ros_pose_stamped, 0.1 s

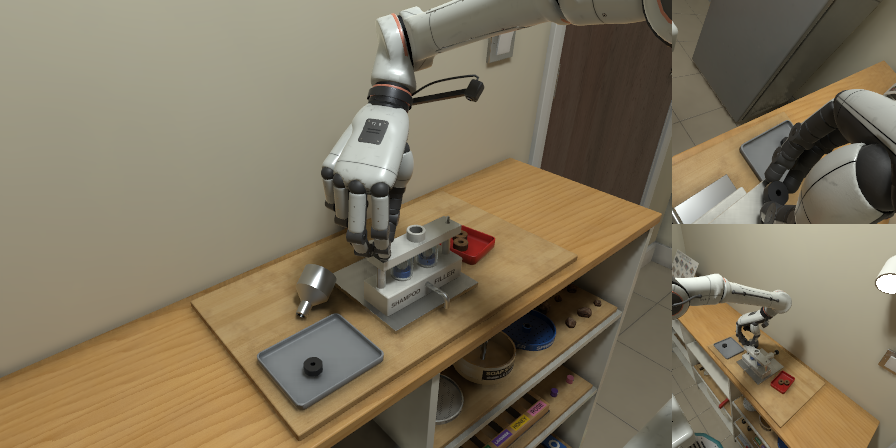R 556 81 150, 0 0 -100, -45 89 0, 19, tips 21 44 176, 34 84 178, 9 85 177, -14 57 93, -30 56 84. Base. Camera 63 507 577, 70 -49 -52, -59 -81 -4
pose: {position: {x: 0.5560, y: 0.0808, z: 0.1501}, orientation: {x: 0.230, y: -0.973, z: 0.000, w: 0.002}}
gripper: {position: 0.0189}
thumb: {thumb_x: 0.0214, thumb_y: 0.0440, thumb_z: 0.1761}
index: {index_x: 0.0338, index_y: 0.0837, index_z: 0.1778}
middle: {middle_x: 0.0087, middle_y: 0.0847, middle_z: 0.1774}
ring: {ring_x: -0.0140, ring_y: 0.0572, ring_z: 0.0930}
little: {little_x: -0.0302, little_y: 0.0559, little_z: 0.0838}
base: {forward: 0.0000, left: 0.0000, turn_left: 0.000}

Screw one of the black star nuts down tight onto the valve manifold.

pose: {position: {x: 0.5559, y: 0.0810, z: 0.1503}, orientation: {x: 0.084, y: -0.996, z: 0.000, w: 0.001}}
gripper: {position: 0.0027}
thumb: {thumb_x: 0.0223, thumb_y: 0.0554, thumb_z: 0.1735}
index: {index_x: 0.0329, index_y: 0.0767, index_z: 0.1759}
middle: {middle_x: 0.0087, middle_y: 0.0796, middle_z: 0.1753}
ring: {ring_x: -0.0140, ring_y: 0.0572, ring_z: 0.0896}
little: {little_x: -0.0295, little_y: 0.0558, little_z: 0.0803}
